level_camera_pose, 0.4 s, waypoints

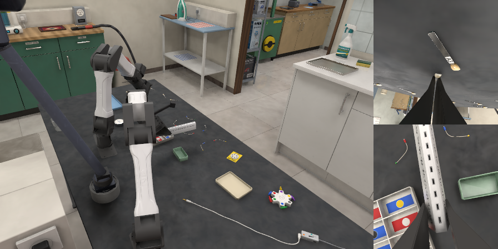R -63 639 962, 47 85 23, 42 1 -91, 27. L -224 714 1372, 25 77 58, -92 0 40, 4. Camera 727, 2 53 85, 100 -3 0
R484660491547585523542501409027 L444678593525577558408500540004

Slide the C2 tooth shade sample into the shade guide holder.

R484660491547585523542501409022 L444678593526577558408501540019
